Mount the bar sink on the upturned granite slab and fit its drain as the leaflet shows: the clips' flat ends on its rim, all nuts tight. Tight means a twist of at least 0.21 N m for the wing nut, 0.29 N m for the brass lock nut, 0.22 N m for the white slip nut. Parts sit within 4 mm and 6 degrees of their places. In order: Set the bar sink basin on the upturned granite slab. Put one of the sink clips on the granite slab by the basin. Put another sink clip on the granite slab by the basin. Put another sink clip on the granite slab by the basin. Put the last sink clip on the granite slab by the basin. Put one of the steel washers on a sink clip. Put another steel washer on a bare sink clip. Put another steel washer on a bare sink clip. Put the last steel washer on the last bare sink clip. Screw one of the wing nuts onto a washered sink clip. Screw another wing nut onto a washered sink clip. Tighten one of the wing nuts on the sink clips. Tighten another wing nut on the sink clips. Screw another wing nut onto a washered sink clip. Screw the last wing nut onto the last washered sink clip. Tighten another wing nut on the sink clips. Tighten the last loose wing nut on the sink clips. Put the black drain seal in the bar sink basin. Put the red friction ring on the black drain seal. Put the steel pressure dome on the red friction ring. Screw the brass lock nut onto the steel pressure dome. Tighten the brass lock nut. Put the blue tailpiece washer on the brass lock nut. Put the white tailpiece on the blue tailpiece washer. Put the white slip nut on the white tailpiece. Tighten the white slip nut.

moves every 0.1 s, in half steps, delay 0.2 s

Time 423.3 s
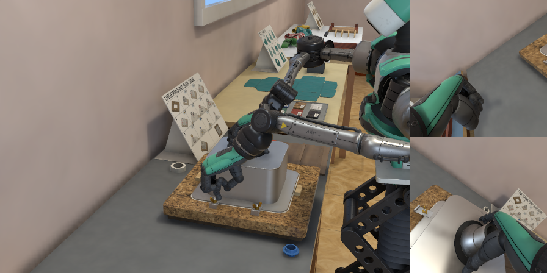C521 R535639593501600503412499547096t515482620i521608623m504610624r488606621l472602604e593574656 L509626486500600500598500478000t522456581i517452625m506457575r490460566l478462560e602577431

Rl500504497
hold
Rt500502500
hold
hold
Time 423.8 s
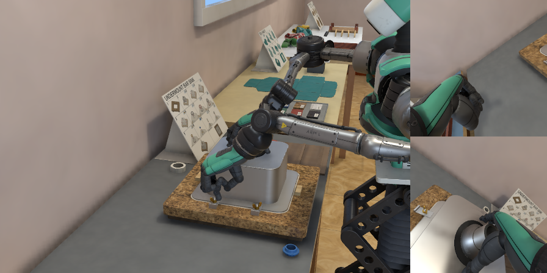C521 R535639593501600503412499547096t515480620i521610623m504613622r487613618l473604602e593574656 L509626486500600500598500478000t522456581i517452625m506457575r490460566l478462560e602577431

hold
R500498500
R500494500
R500486500
R502480501
R502472501
R500464500
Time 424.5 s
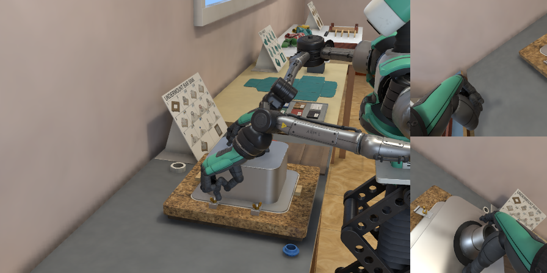C521 R535637593501600503412499547096t515482620i521610623m504613622r487613618l473604602e593573656 L509626486500600500598500478000t522456581i517452625m506457575r490460566l478462560e602577431

R500448500
R500438500e504466501
R503438499
R503448499
R500470500
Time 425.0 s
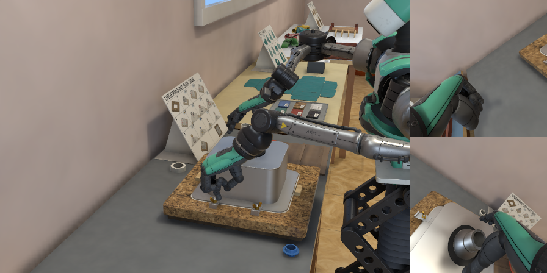C521 R535625593501600503412499547096t515482620i521610623m504613622r487613618l473604602e594567656 L509626486500600500598500478000t522456581i517452625m506457575r490460566l478462560e602577431

hold
hold
hold
R507504520500502500500
R515510543
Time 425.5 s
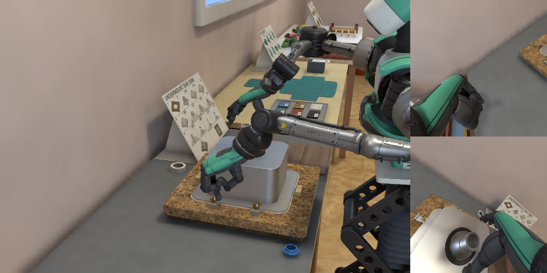C521 R535621593501600503412499547096t515482620i521610622m504613622r487613618l473605602e594566656 L509626486500600500598500478000t522456581i517452625m506457575r490460566l478462560e602577431

R521518571500504500500
R525524588498506499500e565508558
R529526600498506499500
R532526603500506500500
R532526603500506500500
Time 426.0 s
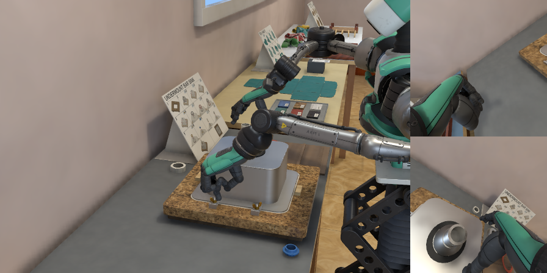C521 R540626610501600503413500550096t515482620i521610622m504613622r487613618l473605602e607568668 L509626486500600500598500478000t522456581i517452625m506457575r490460566l478462560e602577431

R532530603500508500500
R532534603499508502500e596510539
R530542603499508502500
R529546600
R528550597500506500500
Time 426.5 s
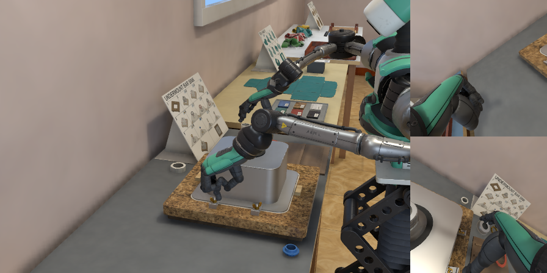C521 R548634636500600502417499555096t515482620i521610622m504613622r488613618l473605602e631572679 L509626486500600500598500478000t522456581i517452625m506457575r490460566l478462560e603577431

R528552596500506500500
R528552596500508500500
R528552597499506502500
R530550598499506502500
R530552598499506502500l499503498
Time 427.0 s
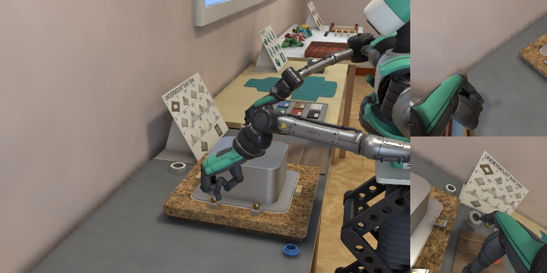C521 R555647660500600502419499559096t515482620i521610622m504613622r488613618l473605602e649576682 L509626486500600500598500478000t522456581i517452625m506457574r490460566l478462560e603577431

R528552596500508500500
R528552597500508500500
R528552596499506502500l500503498
R528550597499506502500
R528550596499506502500l499504497
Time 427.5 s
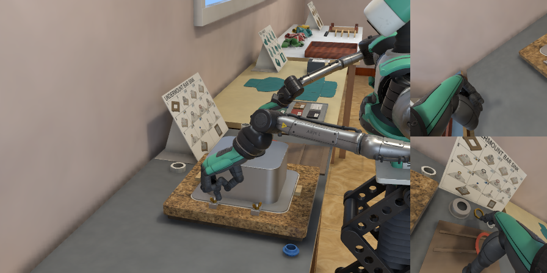C521 R562660684500600501423500563096t515482620i521610622m504613622r488613618l473606601e659578681 L509626486500600500598500478000t522456581i517452625m506457575r490460566l478462560e602577431

R526546586499506502500
R523544572500506500500
R516534552
R510526534502502501500
R505514519
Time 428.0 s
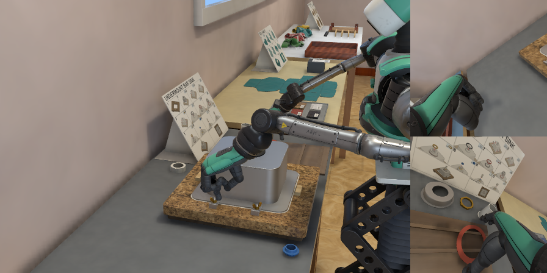C521 R568671704500600499426501567096t515482620i521610622m504613622r488613618l472608600e659579681 L509626486500600500598500478000t522456581i517452625m506457575r490460566l478462560e602577431

hold
hold
R499498497
hold
hold
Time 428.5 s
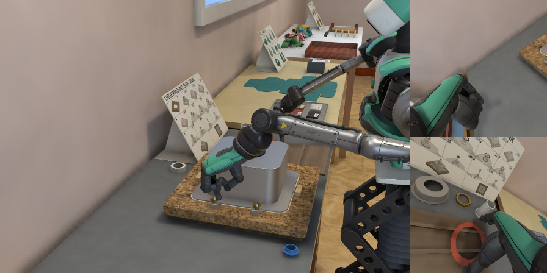C521 R569673706500600500426500567096t515482620i521610622m504613622r488613618l472608600e659580681 L509626486500600500598500478000t522456581i517452625m506457575r490460566l478462560e602577431

R499512497
R498524495499500497500e480500503
R500538496501500498500
R500538500502500501500
R503536499
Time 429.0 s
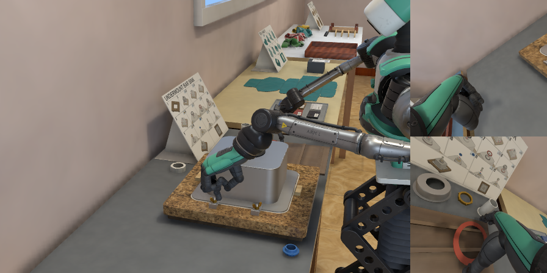C521 R568677705500600500426500567096t515482620i521610622m504613622r488613618l472608600e656580681 L509625486500600500598500478000t522456581i517452625m506457575r490460566l478462560e602577431

R500522500
hold
R502504501
hold
hold
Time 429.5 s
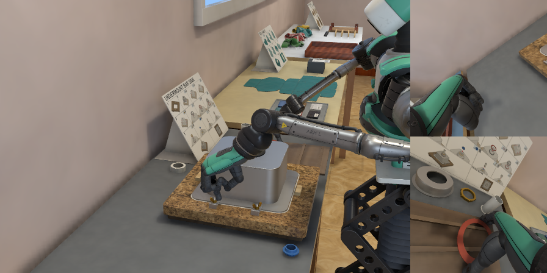C521 R568682705500600501426499567096t515482620i521610622m504613622r488613618l472608600e653581681 L509626486500600500598500478000t522456581i517452625m506457575r490460566l478462560e602577431

R500498500m500499501
R500496500
R500494500t500505503i500496502m500494503r500495503l500497502
hold
Rt500509503i500493503m500497501r500495502
Rt500525504i500486504m500492501r500498501
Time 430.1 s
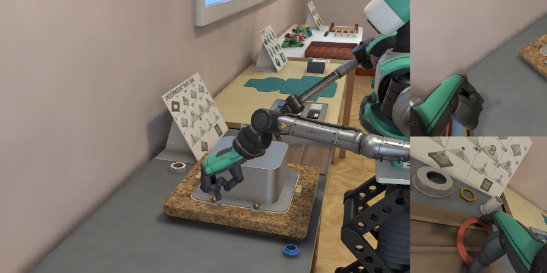C521 R568682705500600501426499567096t515485622i521607624m504609624r488609620l473605602e654581681 L509626486500600500598500478000t522456581i517452625m506457575r490460566l478462560e602577431

Rt500516503i500487504m500495501r500492501l500496502
Rt500508502i499491503m500498501
R500500500t501506501i499493502
R500498500500500500500t501505502i499495502m500501500
R502496501t501504501i500496501m500502499
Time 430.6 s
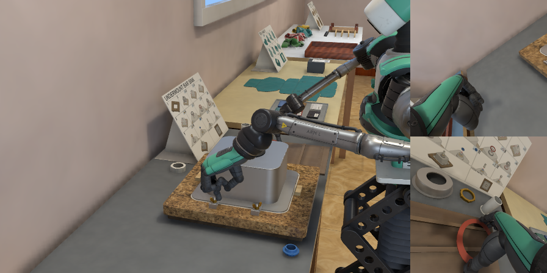C521 R568681705500600501426499567096t515487622i521604625m504606625r488601622l473597606e654581681 L509626486500600500598500478000t522456581i517452625m506457575r490460566l478462560e602577431

R500496500t501503501i500498501
R500494500i500498501
R498492499t500502500
R500488500t499501500
R500484500i500498500
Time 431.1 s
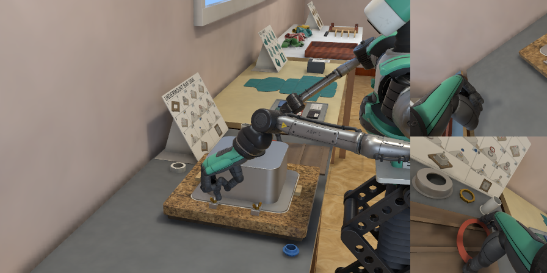C521 R568680705500600501426499567096t516486622i521605625m504608624r488600622l473597606e655581681 L509626486500600500598500478000t522456581i517452625m506457575r490460566l478462560e602577431

R502478501t500504501
R502470501t501509503i500497501m500498501
R500468500t501514504i500495502m500497501
R500472500t500514503
R501482498t500513504i499491502m500494501r500498500l499502499
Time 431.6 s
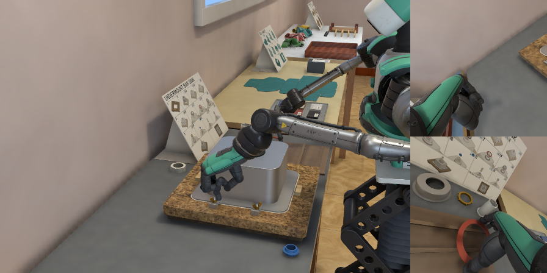C521 R569674705500600501426499567096t515488623i521604625m504606625r488600622l473597606e658579681 L509626486500600500598500478000t522456581i517452625m506457575r490460566l478462560e602577431

Rt500509503i499489502m500494501r500495500l499499501
Rt500507502i499491501m500495500
Rt500508502i500494501m500498500
Rt500497499i500507499m500502500r500508500l500507496
Rt500492498i500510498m500505500r500509500l500509495
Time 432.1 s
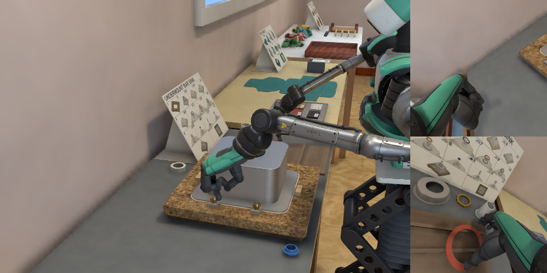C521 R569672705500600501426499567089t515495625i521596626m504602625r488596622l472596607e659579681 L509626486500600500598500478000t522456581i517452625m506457575r490460566l478462560e602577431

Ri500507498r500509499
Rr500505499
Rm500501500
R499502502t500496498i501507497m500504498r500505498l500504498
R499504502t500493497i501511495m500506497r500506497l500505496
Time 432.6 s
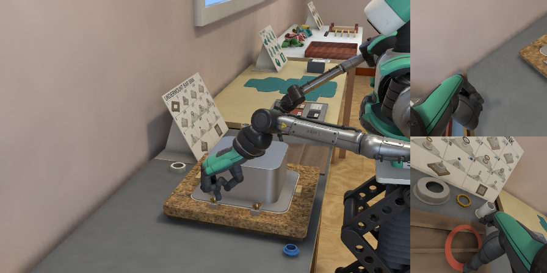C521 R569672705500600501426499567096t515487623i521603625m504606625r488607621l472605602e659579681 L509626486500600500598500478000t522456581i517452625m506457575r490460566l478462560e602577431

Rt500495497
R500502500i500508496
Rt501500499
Rl500500501
Rt501500500
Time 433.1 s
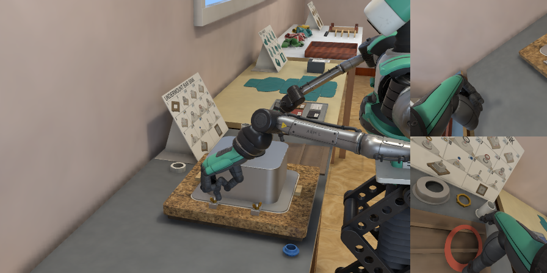C521 R568673705500600501426499567096t516482620i521609623m504612622r487613618l472609598e659579681 L509626486500600500598500478000t522456581i517452625m506457575r490460566l478462560e602577431

R501500498500498500500t499500500l500500501
R503506493501484498500
R504514484501470498500
R506518481501462498500l499502499
R505520483501462498500
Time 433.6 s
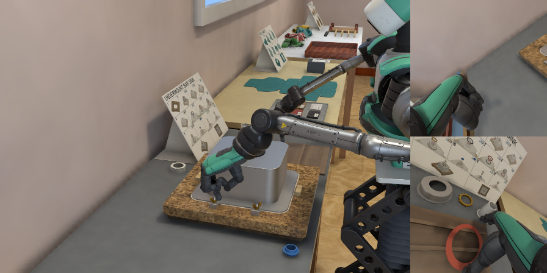C521 R569674704501600501419500559096t515482620i521609623m504612622r487613618l472608600e659579681 L509626486500600500598500478000t522456581i517452625m506457575r490460566l478462560e602577431

R503528488500474500500
R501536496501490503500
R501534498
R502522501
R500510500
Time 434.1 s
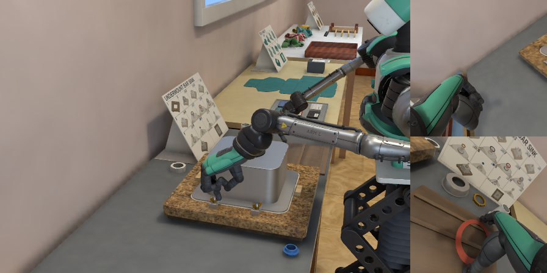C521 R570682701500600502410499544096t515482620i521610623m504612622r488613618l471610598e657581681 L509626486500600500598500478000t522456581i517452625m506457575r490460566l478462560e602577431

hold
hold
hold
R500500500
R500496500
R500496500
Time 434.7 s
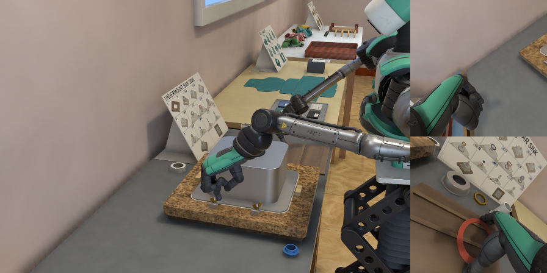C521 R570682701500600502410499544096t515482620i521610623m504612622r488613618l471610598e657581681 L509626486500600500598500478000t522456581i517452625m506457575r490460566l478462560e602577431

hold
hold
Rt500502502i500497502m500497502r500497502l501495504
Rt500505503m500495503r500495503
Ri500497501m500499500r500495503
Rt500510503i500495502m500496501
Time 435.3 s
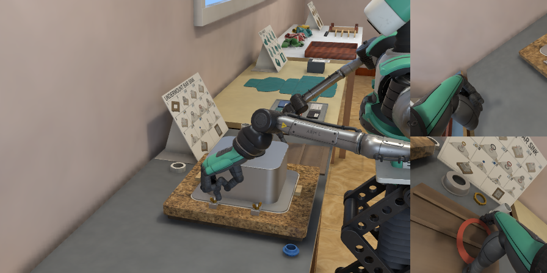C521 R570682701500600502410499544096t515482621i521608623m504611623r488612619l472608600e657581681 L509626486500600500598500478000t522456581i517452625m506457575r490460566l478462560e602577431

Rt500516503i500488504m500495501r500492501l500495503
Rt500518503i500486504m500494501
Rt500515503
R502500501t500515504i499486504r500498500l500498501
Rt501510503i499490503m500499501r500499500
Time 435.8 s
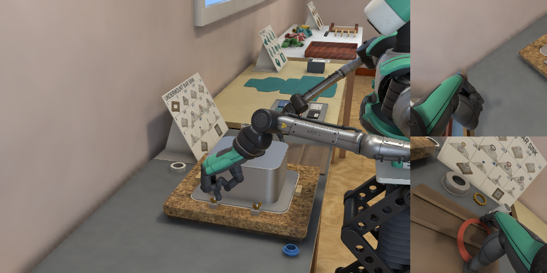C521 R569682701500600502410499544096t515489623i522606624m504606624r488602622l472601604e657581681 L509626486500600500598500478000t522456581i517452625m506457575r490460566l478462560e602577431

R502498501t501507502i499492502m500501500
R500498500t501505501i499494502m500502500
R500496500t500504501i499495502
R500494500t500504501i499497501
R500492500t500503501i500498501
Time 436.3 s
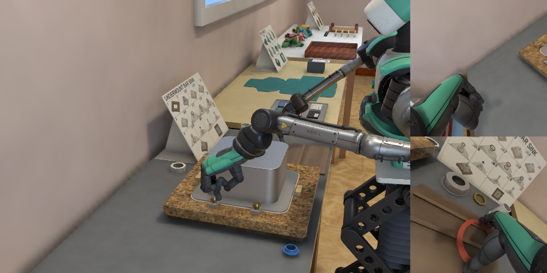C521 R570681701500600502410499544096t515486622i521604625m504606625r488601622l472600605e658580681 L509626486500600500598500478000t522456581i517452625m506457575r490460566l478462560e602577431

R500490500
R500488500i500498501m500501500
R500482500t501502501
R501472498
R501466498
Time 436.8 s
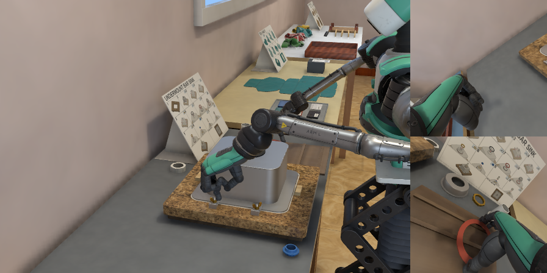C521 R570679701500600502410499544096t515485622i521605625m504607625r488601622l472600605e659580681 L509626486500600500598500478000t522456581i517452625m506457575r490460566l478462560e602577431

R500470500t500503501
R500480500
R500488500t499503501
hold
hold
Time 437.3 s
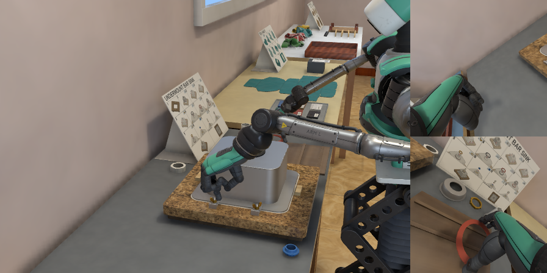C521 R570673701500600502410499544096t516484622i521604625m504608625r488601622l472600605e662578680 L509626486500600500598500478000t522456581i517452625m506457575r490460566l478462560e602577431

hold
R494488483500498500500
R488474461
R480456438500498500500
R476448421498498499500
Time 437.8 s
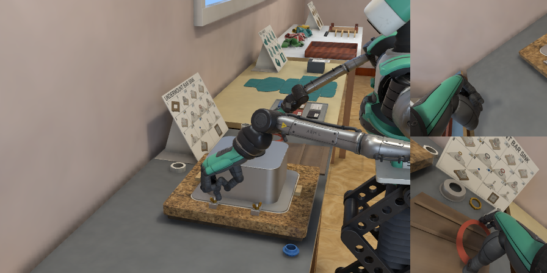C521 R569671699500600502410499543096t515484622i521604625m504608625r488601622l472600605e663578680 L509626486500600500598500478000t522456581i517452625m506457575r490460566l478462560e602577431

R471440411498496499500
R471438406
R470436404500496500500
R470436404498496499500
R470438404498496499500
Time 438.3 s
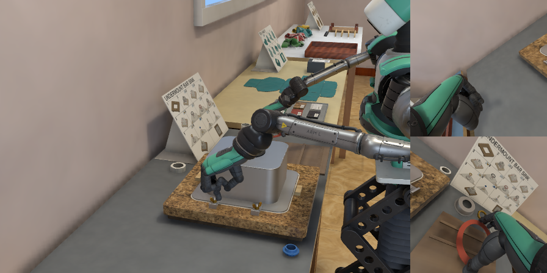C521 R562657679500600502409499542096t515484622i521604625m504608625r488601622l472600605e663577680 L509626486500600500598500478000t522456581i517452625m506457575r490460566l478462560e602577431

R470436404498496499500e459490510
R470436404500496500500
R469434406500496500500
R472438404498496499500
R472438404498496499500
